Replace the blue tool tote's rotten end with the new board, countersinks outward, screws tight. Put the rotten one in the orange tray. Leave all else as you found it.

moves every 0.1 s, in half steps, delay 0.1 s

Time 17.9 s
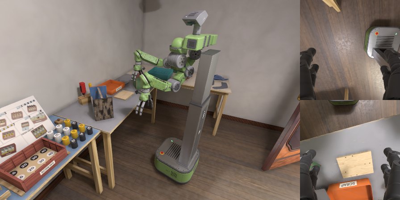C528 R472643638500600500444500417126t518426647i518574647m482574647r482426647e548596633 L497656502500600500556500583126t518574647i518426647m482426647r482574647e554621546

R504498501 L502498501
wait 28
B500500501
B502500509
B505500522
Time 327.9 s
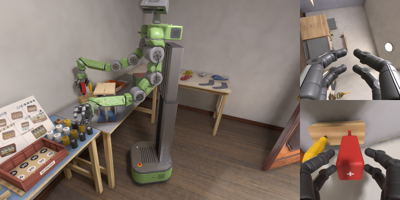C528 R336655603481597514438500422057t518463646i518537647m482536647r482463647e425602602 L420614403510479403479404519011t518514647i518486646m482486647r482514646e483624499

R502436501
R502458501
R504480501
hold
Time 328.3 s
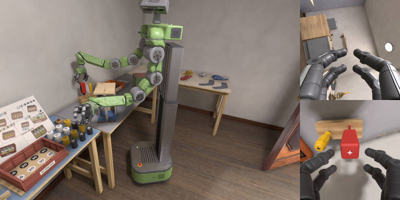C528 R336644603482597514438500422058t518463646i518537647m482536647r482463647e423598602 L420614403510479403479404519011t518514647i518486646m482486647r482514646e483624499

hold
R508512496
R513530492502500501500
R513554494
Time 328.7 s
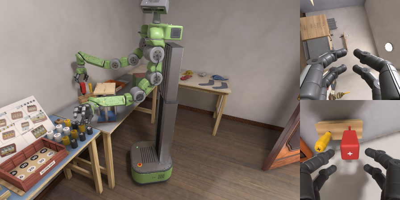C528 R337646603482597515438500422058t518463646i518537647m482536647r482463647e424598602 L420614403510479403479404519011t518514647i518486646m482486647r482514646e483624499

R507570498
R503578499
R502576501
R504566501
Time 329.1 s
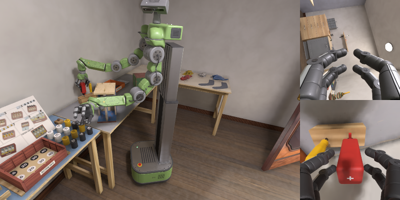C528 R338658602482597516438501422058t518463646i518537647m482536647r482463647e426603601 L421614403510479403479404518011t518514647i518486646m482486647r482514646e483624499

R504552501
R502534501
R504520501
R504508501
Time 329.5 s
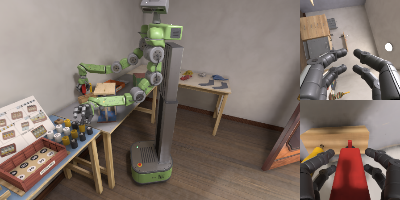C528 R337670602482597516438501422058t518463646i518537647m482536647r482463647e426605601 L420614403510479403479404519011t518514647i518486646m482486647r482514646e483624499

hold
R502498501
hold
Rt500502501i500497500m500497500r500503500
R501500503t500505501i500495500m500495500r500505500
R499502504t500505500i500495500m500495500r500505500
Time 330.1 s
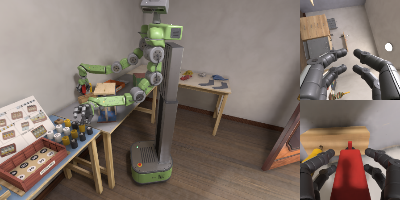C528 R337671602482597515438501422056t518464647i518536647m482535647r482464647e426605601 L420614403510479403479404519011t518514647i518486646m482486647r482514646e483624499

Rt500505500i500495500m500495500r500505500
Rt500506500i500495500m500495500r500505500
R504498501t500505500i500495500m500495500r500505500
Rt500505500i500495500m500494500r500506500
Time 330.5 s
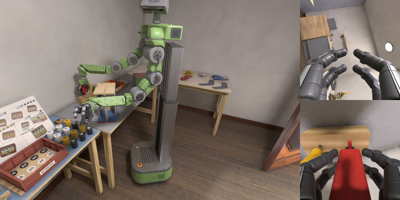C528 R337672602482597515438501422042t518472647i518530647m482529647r482471647e425605602 L420614403510479403479404519011t518514647i518486646m482486647r482514646e483624499

Rt500501500i500495500m500499500r500506500
Rt500508498i500489497m500489497r500511497
Rt500524491i500467486m500466486r500533486
Rt500538481i500450470m500449469r500549470
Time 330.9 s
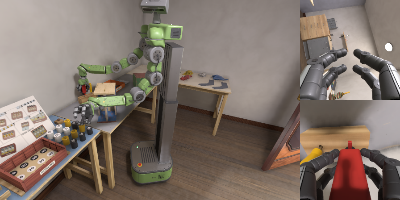C528 R337672602482597515438501422038t518474647i518527647m482527647r482474647e426605602 L420614403510479403479404519011t518514647i518486646m482486647r482514646e483624499

Rt500541477i500446464m500445463r500553464
Ri500447465m500446464
Rt500539478
Rr500552465
hold
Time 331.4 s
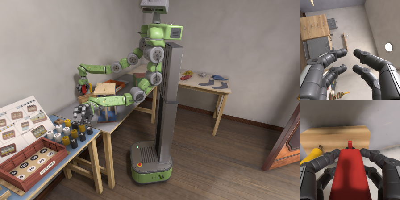C528 R337672603482597515438501422035t519476646i518526646m482526646r482475646e426605602 L420614403510479403479404519011t518514647i518486646m482486647r482514646e483624499

Rt499537480i500449468m500449467r500550468
Rt499531485i500455476m500455475r500543476
Rt500528488i500459480m500459480r500540480
Rm500458479
Rt500529487
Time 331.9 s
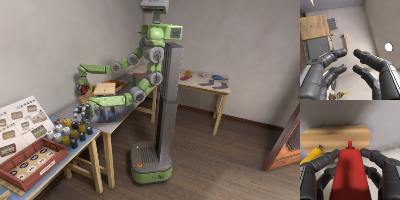C528 R337672603482597515438501422035t518475646i518526646m482526646r482475646e426605602 L420614403510479403479404519011t518514647i518486646m482486647r482514646e483624499

hold
hold
R504480499
R504458499
R503428499
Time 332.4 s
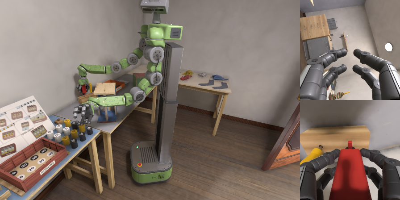C528 R337671603482597515438501422035t519475646i518526646m482526646r482475646e426605602 L420614403510479403479404519011t518514647i518486646m482486647r482514646e484624499

R504404499500498500500t500532485i500455476m500455475r500544476
R502390488500492500500t500535482i500451471m500451470r500548471
R502392475501486498500t500539479i500447466m500447465r500552466
R502402458501476496500t499539478i500446465m500446464r500552465
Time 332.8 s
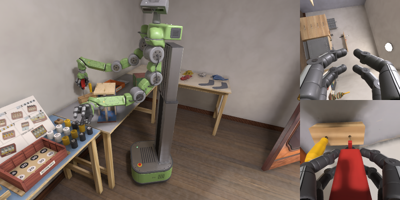C528 R337654602481597515440500420035t519475646i518526646m482526646r482475646e426603601 L420614403510479403479404519011t518514647i518486646m482486647r482514646e484624499

R503412444502468494500
R505418436502464494500
R509418433501462496500
R512420434501462496500
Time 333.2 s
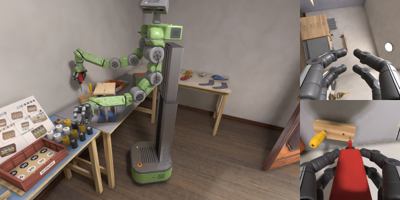C528 R337636591480597512458502409035t518476646i518526646m482526646r482475646e423595597 L420614403510479403479404519011t518514647i518486646m482486647r482514646e483624499

R516420436501464498500e495446473 Le496502499
R521418435499464497500
R523420436499462497500
R524422437498462499500
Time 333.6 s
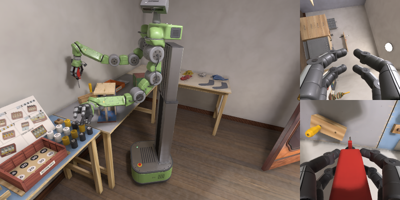C528 R340620577479598507483503401035t518476646i518526646m482526646r482475646e423585591 L420614403510479403479404519011t518514647i518486646m482486647r482514646e484625499

R529422436498462499500
R533422437498464499500
R536422439497464501500
R540424442497462503500
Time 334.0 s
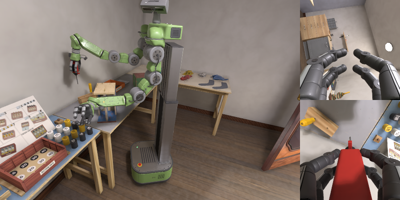C528 R345604563479598500511502401035t518476646i518526646m482526646r482475646e425576586 L420614403510479403479404518011t518514647i518486646m482486647r482514646e483625499

R541424442495462502500
R536434451496468501500
R528450463497476501500
R518472479498486499500e506472494 Le496502499
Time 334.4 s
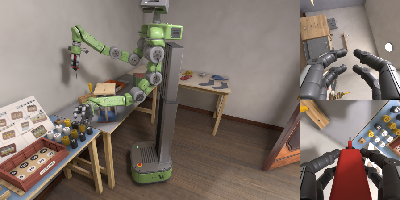C528 R353589550478597492536500407035t518476646i518526646m482526646r482475646e428568582 L421614403510479403479404518011t518514647i518486646m482486647r482514646e483625499

R508486494
hold
hold
R502496505499500502500
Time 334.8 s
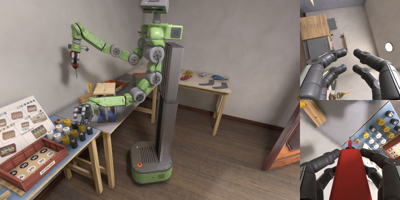C528 R355586547479597490542500409035t518476646i518526646m482526646r482475646e429564581 L420614403510479403479404518011t518514647i518486646m482486647r482514646e483625499

R503496503
B499500500
B493503500
B480507499
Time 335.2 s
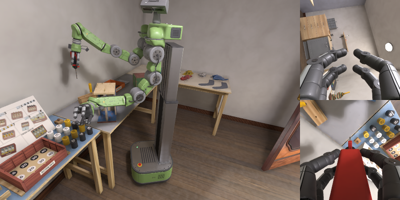C528 R355586547478597490542500409035t518476646i518526646m482526646r482475646e429564581 L420614403510479403479404518011t518514647i518486646m482486647r482514646e484625499

B466512499
B454516499
B446519499
B443520499
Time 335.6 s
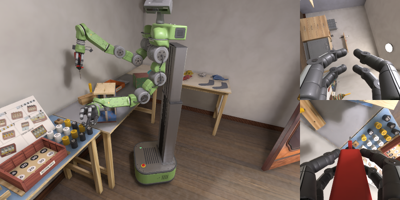C528 R366587546479597490541499409035t518476646i518526646m482526646r482475646e443564580 L432614401510479403479404519011t518514647i518486646m482486647r482514646e497625497

B444520499
B451518499
B461514499
B474509499
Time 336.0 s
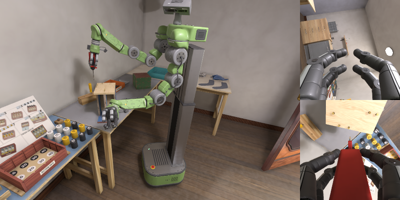C528 R394585542477597490541500409035t518476646i518526646m482526646r482475646e466564576 L459613397510479403480404519011t518514647i518486646m482486647r482514646e520625493

B488504499
hold
hold
hold
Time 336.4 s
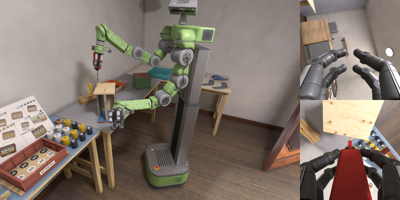C528 R400585542478597490541500409035t518476646i518526646m482526646r482475646e473565575 L464614396509479403479404519011t518514647i518486646m482486647r482514646e527625492

hold
hold
hold
hold
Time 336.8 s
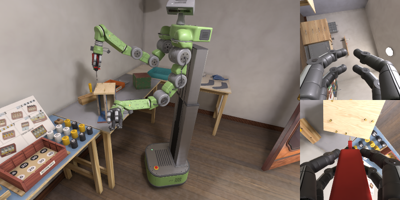C528 R398586542478597490541500409035t518476646i518526646m482526646r482475646e474565575 L463614396509479403479404519011t518514647i518486646m482486647r482514646e527625492

hold
hold
hold
hold
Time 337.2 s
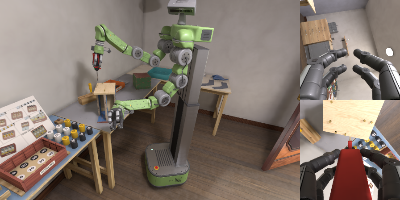C528 R399586541478597490541500409035t518476646i518526646m482526646r482475646e474564575 L464614396509479403479404519011t518514647i518486646m482486647r482514646e527625492

R512494508
R517494512
R513494511
hold
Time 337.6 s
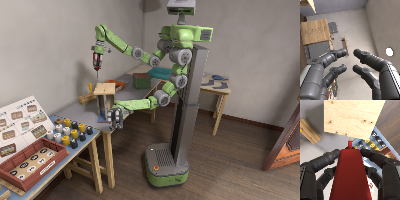C528 R400586542478597490541500409035t518476646i518526646m482526646r482475646e475565576 L463614396509479403479404519011t518514647i518486646m482486647r482514646e527625492

R501498504
hold
hold
hold
